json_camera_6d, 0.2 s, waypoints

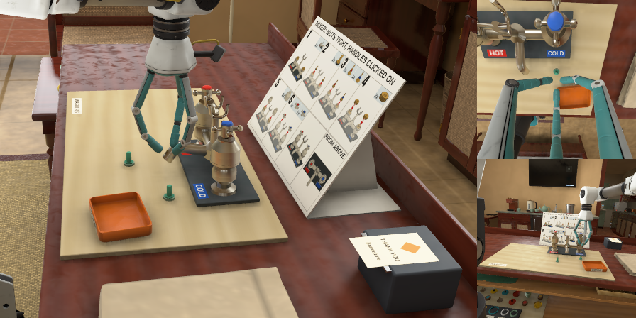R -122 -23 1144, -6 89 45, -27 42 -86, 21, tips 0 -16 199, 13 8 199, -17 10 199. Base. Camera 626, 6 -89 -45
{"arm": {"position": [-0.122, -0.023, 1.144], "rotation": [0.961, 0.170, -0.216, -0.269, 0.424, -0.865], "gripper": 0.021, "thumb": [0.000, -0.016, 0.199], "index": [0.013, 0.008, 0.199], "middle": [-0.017, 0.010, 0.199]}, "base": [0.000, 0.000, 0.000]}

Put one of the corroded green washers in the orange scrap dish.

{"arm": {"position": [-0.125, 0.012, 1.162], "rotation": [0.961, 0.170, -0.217, -0.270, 0.426, -0.863], "gripper": 0.013, "thumb": [0.000, -0.011, 0.197], "index": [0.007, 0.004, 0.197], "middle": [-0.008, 0.005, 0.197]}, "base": [0.001, 0.000, -0.001]}
